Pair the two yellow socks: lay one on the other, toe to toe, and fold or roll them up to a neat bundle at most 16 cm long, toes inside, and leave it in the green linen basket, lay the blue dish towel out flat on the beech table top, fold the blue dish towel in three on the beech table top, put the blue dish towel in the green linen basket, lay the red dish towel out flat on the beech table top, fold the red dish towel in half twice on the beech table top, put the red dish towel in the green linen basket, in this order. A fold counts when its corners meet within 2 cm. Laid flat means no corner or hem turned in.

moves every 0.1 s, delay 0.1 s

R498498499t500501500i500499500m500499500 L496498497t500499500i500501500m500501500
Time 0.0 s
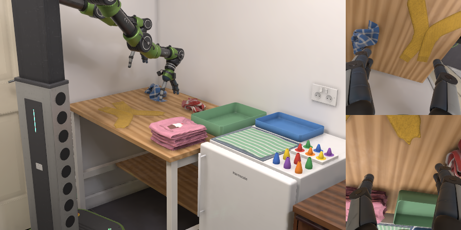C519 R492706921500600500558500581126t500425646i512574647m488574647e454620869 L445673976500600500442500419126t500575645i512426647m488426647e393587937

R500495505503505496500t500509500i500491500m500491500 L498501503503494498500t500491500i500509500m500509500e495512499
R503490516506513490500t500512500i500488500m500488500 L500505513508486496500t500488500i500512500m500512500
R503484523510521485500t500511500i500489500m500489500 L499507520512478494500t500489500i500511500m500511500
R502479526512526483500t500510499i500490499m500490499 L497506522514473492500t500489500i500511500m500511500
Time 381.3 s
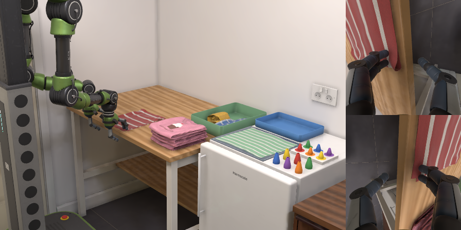C519 R427744868538581545551441562063t500459645i512540647m488540647e374664782 L398744906554581524426559467063t500541646i512462647m488460646e302664876

Ri500498500m500499500
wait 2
R499501500 L500502500m500501501
L500503500
hold
R500501500i500497500m500498500 L499502499m500502500
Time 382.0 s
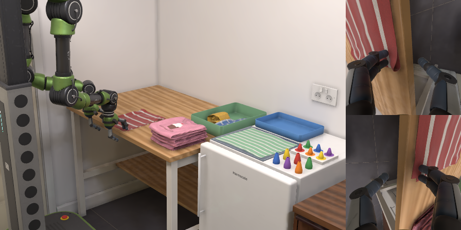C519 R427745868538581545551441562063t500459645i512540647m488540647e374664782 L399745906554580524427559467063t500541646i512461646m488460647e302664877

Lm500503500
hold
hold
R499495500i500497500 L499495500m500504499
R497490500 L498490500
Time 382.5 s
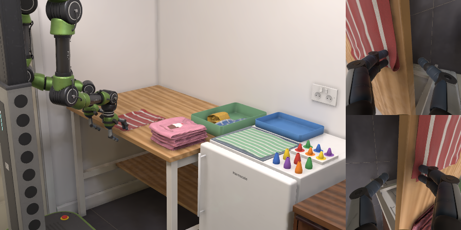C519 R427744868538581545551441562063t500459645i512539647m488539647e374664782 L399745906554580524427559467063t500541646i512460646m488460647e302664876

R493489501i500497500m500498500 L494486501500500501500
R490492501500500501500i500500499m500500501 L491486501500500501500m500501500
R490498501i500501500m500501500 L491494500m500499500
R493504500i500502500 L494503500m500498500
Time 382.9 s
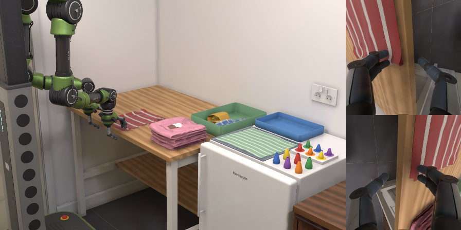C519 R424742868537581545552441562061t500459645i512538646m488539647e373664780 L396741907553581524426559467062t500541646i512461647m488463646e300664876

R496509500 L496511500
R498510500 L498514500
R499507500 L499512500
hold
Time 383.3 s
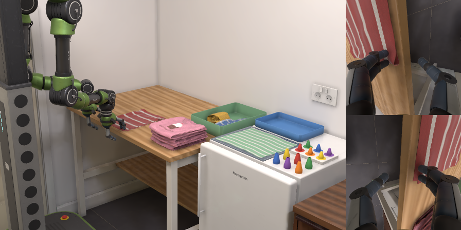C519 R423745868537581545552441562063t500459645i512539646m488540647e374664781 L396745907553581524426559467062t500541646i512461646m488461646e300664876

hold
L499502499
Rm500498500 Lm500501501
hold
Ri500498500m500497500 Li500503501
R500502500
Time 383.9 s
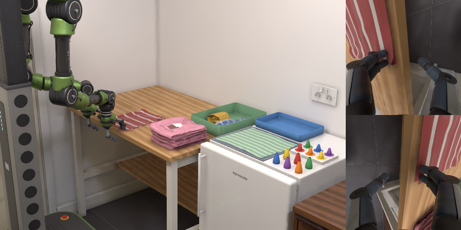C519 R423745868538581545552441562064t500459645i512540646m488541647e374664781 L396745907554581525426559467064t500541646i512459647m488460647e300664876

Lm500502500
Rm500496500 Li500504500m500503500
Ri500497500
hold
Rm500496500 Li500504500m500503500
Ri500497501m500495500
Rt500504500i500495500m500494500 Lt500496500i500506500m500505500
R500501500t500505500 L499501499t500495500
R500501500500500499500t500505500i500495500m500495500 L499501498500501499500t500495500i500505500m500505500
R499501499501500499500t500505500i500495500m500495500 L498501497500501498500t500495500i500505500m500505500
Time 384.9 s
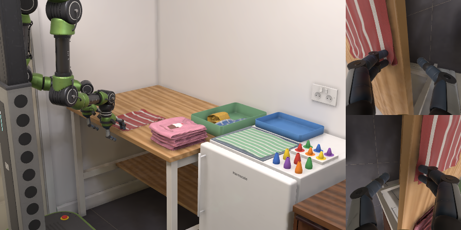C519 R423745869538580546552441562059t500463645i512539646m488539646e374664781 L396745907554580525427559467059t500537646i512461647m488461647e300664876

R498501499502500498500t500505500i500495500m500495500 L497501497501500498500t500495500i500505500m500505500
R498500499502500498500t500505500i500495500m500495500 L497501497501500498500t500495500
R498500499502500498500t500505500i500499500m500499500 L497500497502500497500t500495500i500505500m500500499
R498500499502500498500t500505500i500501500m500501500 L497500497501500497500t500495500i500505500
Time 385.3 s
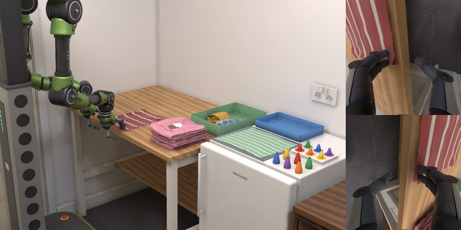C519 R423744869540578548550438560050t500469646i512537647m488537647e373664779 L395745906557578525429562468052t500531646i512462647m488463647e297663875

R497500499503500498500t500505500i500501500 L497499497501500497500t500494500i500505500m500499500
R497499499503500498500t500505500 L498499497501500496500t500494500i500505500
R497498499503500497500t500505500 L497499497502500496500t500494500i500505500
R498498500503500497500t500505500 L498499497502500496500t500494500i500506500
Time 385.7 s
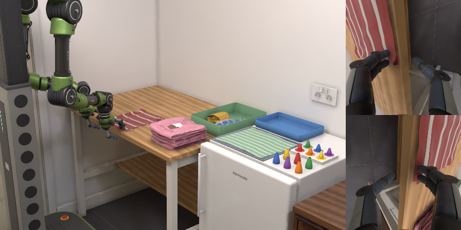C519 R423745868542576550549435558047t500474646i512538647m488538647e372663777 L395745905559576526431565469045t500525646i512464647m488462647e295663875

R498498500503500497500t500505500 L498498497502500497500t500494500
R498498499503500497500t500505500 L498498497502500497500t500494500i500506500
R498498499503500497500t500505500 L497498497502500497500t500494500i500506500
R498498499503500498500t500505500 L497498497502500496500t500494500i500506500
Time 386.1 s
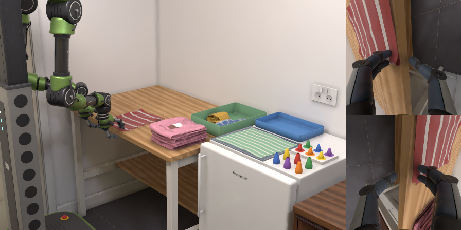C519 R422744869544573552547432556041t500480646i512538647m488538647e372663775 L394744904562573528433568470036t500518646i512469647m488462647e292662874

R498498499504500498500t500505500 L497498497502500496500t500494500i500507499
R498498499504500498500t500505500 L497498497501500496500t500494500i500507499
R497498499503500497500t500505500 L497498497501500496500t500494500i500507499
R497498499503500497500t500505500 L497498497501500496500t500494500i500506500
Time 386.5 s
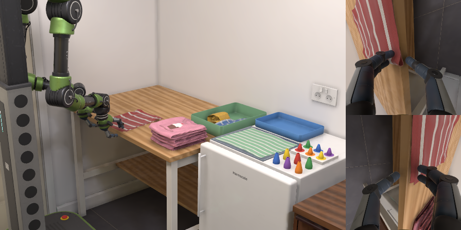C519 R422743868546570555545428553035t500486646i512538647m488538647e371663773 L394743904565570529436571471026t500511646i512475647m488462647e290662874

R497498499503500497500t500505500 L498498497502501496500t500494500i500506500
R498498499503500497500t500505500 L498498497502500496500t500494500i500506500
R498498499503500498500t500505500 L497500497502500497500t500494500i500506500
Rt500503499i500496500m500496500 L497501498501500498500i500506500
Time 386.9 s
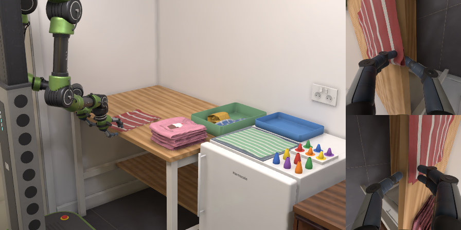C519 R421743868548567557543425551029t500491646i512538647m488538647e371662771 L393743903568566530439575473016t500504646i512480647m488462647e287661874

Rt500512493i500487498m500487498 L498502499i500507500
R499500499t500502500i500495500m500495500 Li500508499
Ri500495500m500495500 Lt500488493i500513495m500510498
Ri500497501m500497501 Lt500477485i500522490m500520496
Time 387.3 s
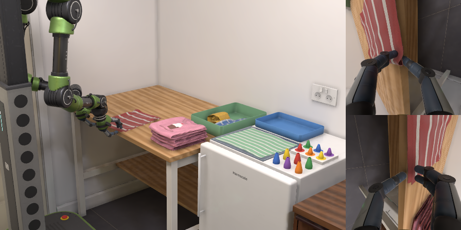C519 R421742868549566558542425550015t500498643i512530646m488531646e371662770 L393743903569565531441576473014t500502646i512480649m488462647e286661874

Lt500470477i500530485m500528493
Ri500495500m500495500 Lt500475481m500521495
Ri500495500m500495500 Lt500484489i500526490m500510498
Ri500495500m500495500 Lt500488491i500523491m500506499
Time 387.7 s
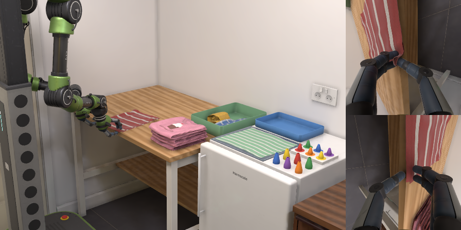C519 R421742868549566558542425550013t500495645i512526647m488526647e370662770 L393743902569565531441576473000t500492640i512482647m488478644e286661874

Ri500495500m500495500 Lt500491494i500520493m500503500
Ri500495500m500495500 Lt500494497i500517495m500500501
Ri500495500m500495500 Lt500498499i500514496m500496501
Rt500504500i500495500m500495500 Lt500502501i500511497m500494501
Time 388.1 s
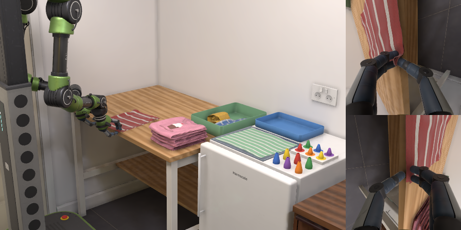C519 R421742868549566558542425550008t500495645i512521647m488521647e370662770 L393743902569565531441576473000t500492641i512482647m488477645e286661874

Ri500495500m500495500 Lt500504502i500509498m500493501
Rt500503500i500495500m500495500 Lt500503502
Ri500494500m500495500 Lt500501501i500510497m500498500
Rm500494500 Lt500499500
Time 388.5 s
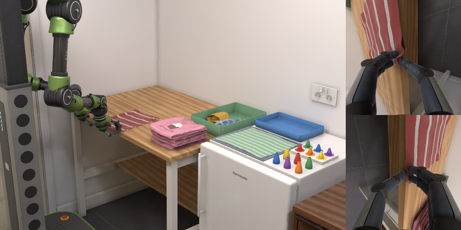C519 R421742868549565558542424550002t500498646i512517648m488517647e370662770 L393743902570565531441576473002t500496643i512482647m488470646e286661874

Ri500493499m500493499 Lt500497499i500511497m500502500
Ri500492499m500493499
R500501500500500500500t500504498i500495498m500495498 Lt500496498i500512496m500503500
Rt500516491i500485494m500485494 Li500513496
Rt500527482i500476488m500476489 Lt500495497i500514496m500503500
Rt500531477i500472486m500471486 Lt500494496i500514495m500503499
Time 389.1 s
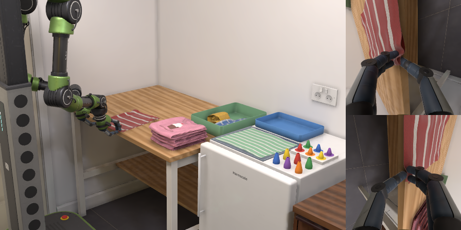C519 R421742868549565558542424550000t500500645i512514647m488516647e370662770 L393743902570565531441576473000t500495642i512482647m488473646e286661874

Rt500527480i500476488m500474487 Li500515495
R500503499t500522485i500480491m500477490 Lt500493496i500516495m500503499
Rt500518489i500484494m500480492 Lt500493496
Rt500514492i500487495m500483494 Lt500492495i500517494m500503499
Rt500511494i500490496m500486495
Rt500507497i500493498m500489497 Lt500491494i500518493m500504499
Rt500503499i500497499m500492498 Li500519493
Lt500490493m500504499
R500502499i500496499 L500500500t500489493i500520493m500504499
R500500500t500505497i500494498m500491497 L500499500t500491495i500518494m500502500
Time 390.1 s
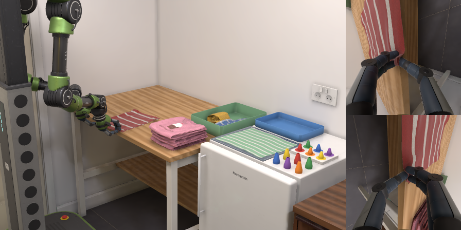C519 R421742868549565558542424550000t500501644i512513646m488516647e370662770 L393743902570565531441576473000t500493641i512482647m488477644e286661874

R500498500 L500497500t500493496i500517494m500501500
R500496500t500506497i500493498m500490497 L500495500t500492495i500518494m500502500
R501495500t500507497m500489497 L500495500t500494496i500516494m500501500
R501494500t500508496i500493497m500489496 L500495500t500497499i500512496m500497501
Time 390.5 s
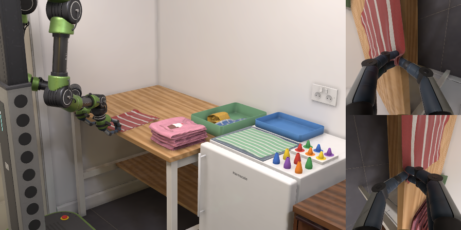C519 R421741868549565558542424550000t500501644i512512646m488515647e370662769 L393742902569565531440576473000t500494642i512483647m488477645e286661874

R502493500
R503493502t500504498i500496499m500494498 Lt500496498i500513496m500498500
R505494503 L499499500m500501499
R508496503t500505498i500496499m500494498 Lt500495497i500514495
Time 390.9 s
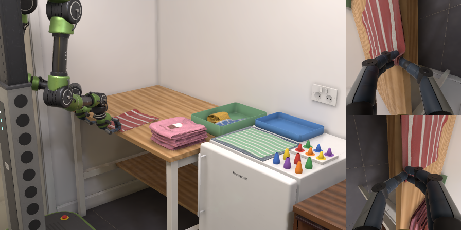C519 R421739868549565558542424550000t500501644i512512646m488514647e370662770 L393741902569565531440576473000t500494642i512483648m488474645e286661874

R510498503i500495498m500493497 Lt500494496i500515494m500502499
R511499503t500506497i500494498m500492497 Lt500493496m500503500
R510500503t500507496 Lt500493495
R508501503t500508496i500493498m500491497 Li500515494
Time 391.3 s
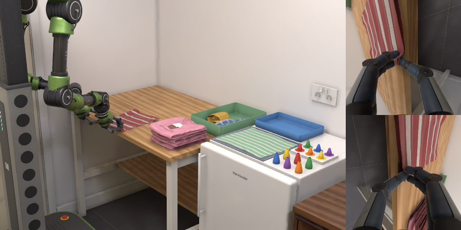C519 R425738870549565558542424550000t500501644i512512646m488514647e370662772 L393741903569565531440576473000t500494642i512484648m488475645e286661874

R506501502t500509495i500492497m500490496
hold
Rt500510494i500491496
Rt500511494m500489496 Lt500491495i500517494m500503499
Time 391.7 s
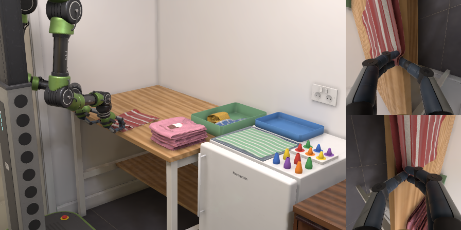C519 R427739870549565558542424550000t500501644i512511646m488514647e370663773 L393741903569565531440576473000t500494642i512484647m488476645e286661874

Rt500512493i500490496m500488495 Lt500488492i500519492m500506498
Lt500487492i500520492
Rt500513492i500489495m500487494 Lt500487491m500506498
Rt500514492m500486494 Lt500486491i500521491m500506499
Ri500488495 Lt500486490m500507498
Rt500515491i500487495m500485494 Lt500485490i500522490
Rt500516490i500487494 Lt500484489i500523490m500508498
Ri500486494m500484493 Li500524490
Rt500517489 Lt500483488i500524489m500509497
Rt500518489i500485494m500483493 Lt500482487i500525489
Rt500518488i500485493m500482492 Lm500510497
Rt500519488i500484493 Lt500481486i500526488
Rt500520487m500481492 Li500527488m500511497
Ri500483492 Lt500480485i500527487m500511496
Rt500521486i500482492m500480491 Lt500479484i500528487m500512496
Rt500522485i500482491
Rt500520486i500483492 Lt500478483i500529486m500513496
R499499498t500509493i500490496m500488495
R498498498t500491500i500500499m500498499
R497497497t500481502i500507501m500504500
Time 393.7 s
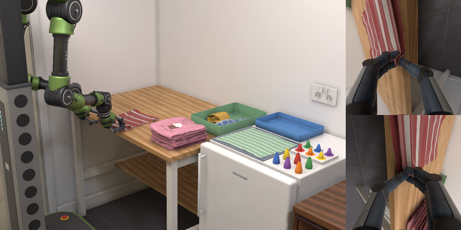C519 R426739870549565558542424550000t500501643i512510645m488512646e370662773 L393741903569565531440576473000t500494641i512484647m488479644e286661874

R497495498t500480503i500508502m500506501
R498494499t500483502i500508502m500507501 Lt500479484m500512496
R497494498t500485502i500503501m500503501 Lt500484489i500524490m500507498
R497494497t500487502i500501500m500501500 Lt500489493i500519492m500502499
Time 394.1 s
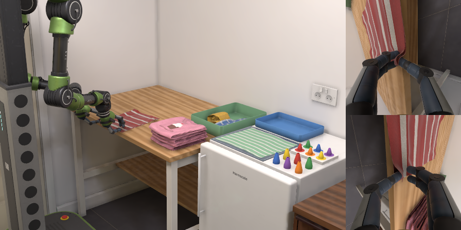C519 R426737870549565558542424550014t500486644i512517647m488517647e370662772 L392741903569565531440576473000t500494641i512484647m488479644e286661874

R496493496t500489502 Lt500493496i500515494m500498500
R495489496t500491502
R495487495499500501500
R497487497495500504500t500502500 Lm500501500
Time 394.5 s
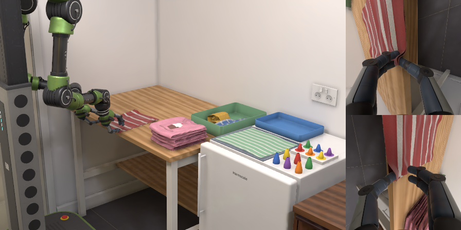C519 R425734869549566558542424550025t500475646i512517647m488517646e369662770 L393741903569565531440576473000t500494641i512484647m488477644e286661874

R500489498491500507500t500507500
R503490499488499509500t500508499
R504492499488499510500
hold
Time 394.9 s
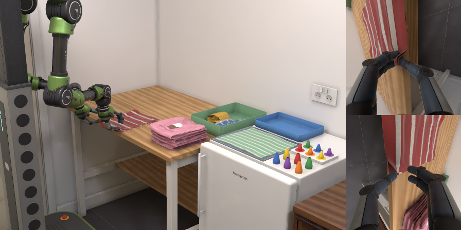C519 R424731868543574551547433557020t500480646i512517647m488517646e370663774 L393741903569565531440576473000t500494641i512484647m488476644e285661874

hold
hold
hold
hold
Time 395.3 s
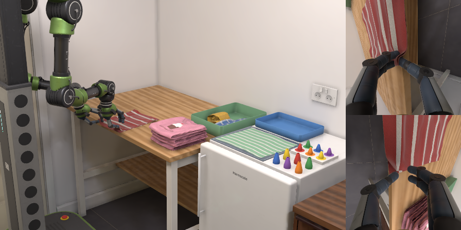C519 R425730868539579548550438561018t500481645i512517647m488517646e371663777 L393741903569565531440576473000t500494641i512484647m488476644e286661874

R507488492497489494500t500498500i500502500m500502500 L503485501
R514476484493478489500t500490500i500510500m500510500 L507471503500499499500
R520467478491470484500 L509459504
R522463476490466483500 L510455505501499499500
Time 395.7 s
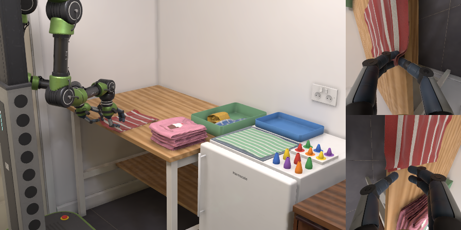C519 R428726865538578550537438569027t500477645i512521647m488521647e369663775 L394736903569565531441576473000t500494641i512484647m488476644e285660874

R523462477490465482500t500497500 L511454505501499499500
R524462480489465482500 L512453506
R524464484491465482500 L513453507501499499500
R523466488493466484500 L514451507501499498500
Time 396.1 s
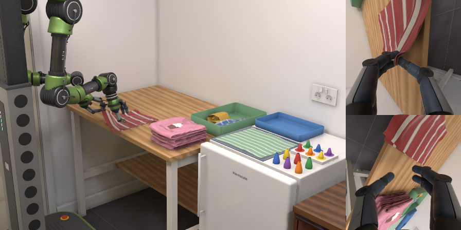C519 R435714858532577556495443582038t500472645i512527647m488527647e365662772 L398721905570564532442577473000t500494641i512484647m488476645e286661874

R522469491496466487500 L516450508502498497500
R522471494498467490500 L518449508502498496500
R521472497499467492500 L519449508502498495500
R521473500500468492500 L519449509502499495500
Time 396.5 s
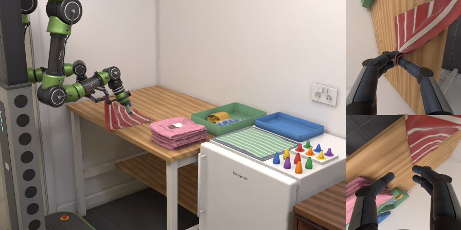C519 R442704856520576562457449575038t500472645i512527647m488527647e362662776 L403705908571562534444579473000t500494641i512484647m488476645e290662874

R521474502500468493500 L519449509503499495500
R521475504501468493500 L519450509503499495500
R521475506501467493500 L520449509503499495500
R521476507501467493500 L520450509502498495500
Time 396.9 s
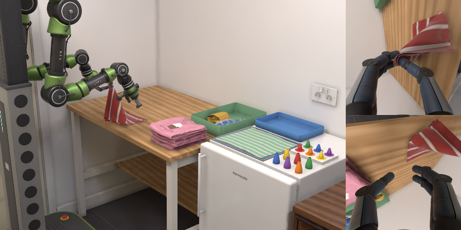C519 R449696857502574567430453554038t500472645i512527647m488527647e366663783 L409689911574557537449582475000t500494641i512484647m488476645e297663876

R521476509504466491500 L519451508502498495500
R521477510507465490500 L518452508502498495500
R522477512511465489500 L516455507503498495500
R522477514514465489500 L515456507503498495500
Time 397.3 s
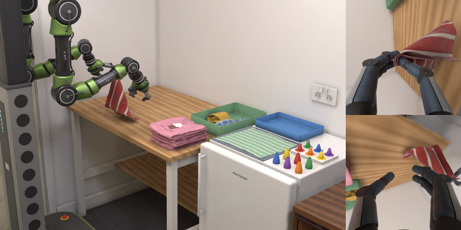C519 R455688860483572567411459521038t500472645i512527647m488527647e376665790 L416673914576552539454585476000t500494641i512484647m488476645e306665878

R521478516516464488500 L515458506503498495500
R521479518517464488500 L515459506503499496500
R521479519517464488500 L515459506502499496500
R520480518516466489500 L514461506502499496500
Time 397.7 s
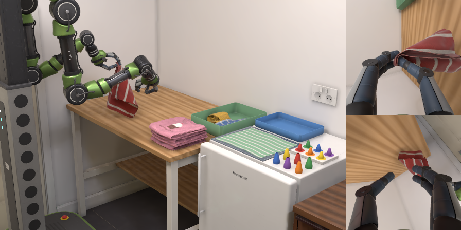C519 R463681867461563567408472472038t500472645i512527647m488527647e390664795 L422658916578546542459589478000t500494641i512484647m488476645e316665880

R514485513512476491500 L509472504502498496500
L504484502
R501496502504495498500
hold
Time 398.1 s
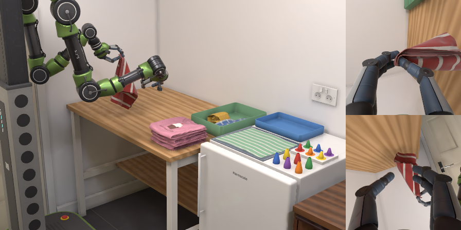C519 R466677870452559564414483451038t500472645i512527647m488527647e399662798 L425651917578543544462590479000t500494641i512484647m488476645e321664881

hold
R499499500500500500500
L500500500
hold
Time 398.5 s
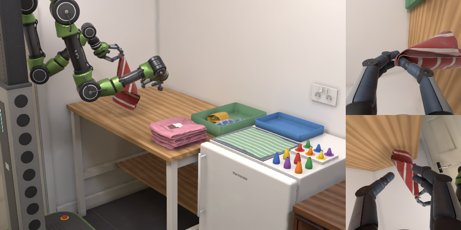C519 R466677870451559565415483451038t500472645i512527647m488527647e399662798 L424651917579543544462590479000t500494641i512484647m488476645e321664881

hold
hold
hold
hold
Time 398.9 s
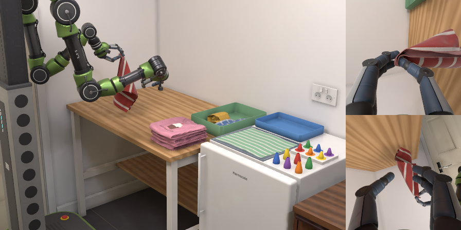C519 R466677870451559565415483451038t500472645i512527647m488527647e399662798 L425651917579543544462590479000t500494641i512484647m488476645e321664881

hold
hold
hold
hold
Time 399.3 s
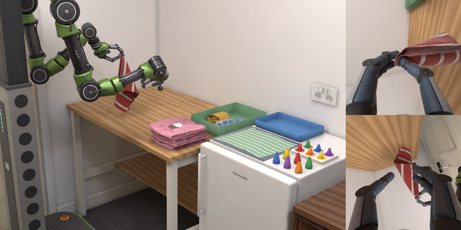C519 R466677870451559565415483451038t500472645i512527647m488527647e399662798 L424651917579543544462590479000t500494641i512484647m488476645e321664881

hold
hold
hold
hold
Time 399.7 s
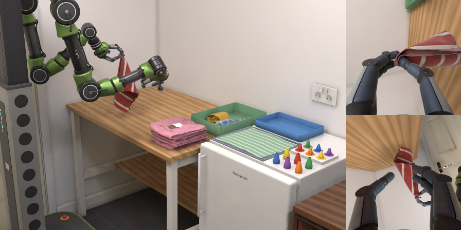C519 R466677870451559565415483451038t500472645i512527647m488527647e399662798 L424651917579543544462590479000t500494641i512484647m488476645e321664881

hold
hold
hold
hold
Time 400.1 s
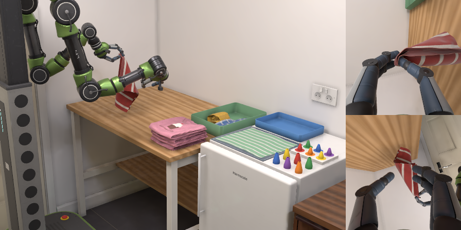C519 R466677870451559565415483451038t500472645i512527647m488527647e399662798 L424651917579543544462590479000t500494641i512484647m488476645e321664881

hold
hold
hold
hold
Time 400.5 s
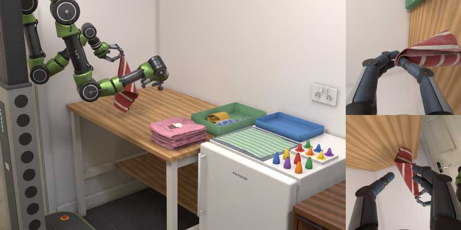C519 R466677870451559565415483451038t500472645i512527647m488527647e399662798 L424651917579543544462590479000t500494641i512484647m488476645e321664881

hold
hold
hold
hold
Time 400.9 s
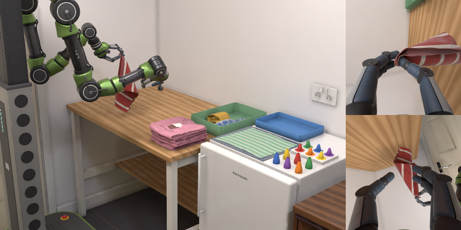C519 R466677870451559565415483451038t500472645i512527647m488527647e399662798 L424651917579543544462590479000t500494641i512484647m488476645e321664881

hold
hold
hold
hold
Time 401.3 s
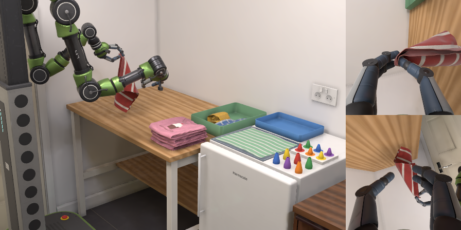C519 R466677870451559565415483451038t500472645i512527647m488527647e399662798 L424651917579543544462590479000t500494641i512484647m488476645e321664881

hold
hold
hold
R482503501502511499500t500499500i500501500m500501500
